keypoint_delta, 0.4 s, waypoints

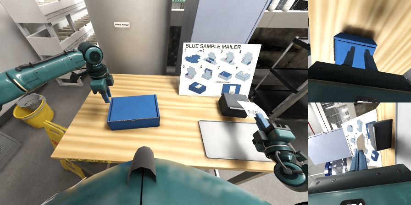R 411 391 285, 17 5 98, -2 100 -4, 0. L -212 394 398, 0 100 0, -9 0 100, 27. Base. Head -4 47. Camera 1335, 0 73 68, 100 0 0

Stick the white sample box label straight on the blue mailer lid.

R494500502498495500498504499 B500500500 E501500
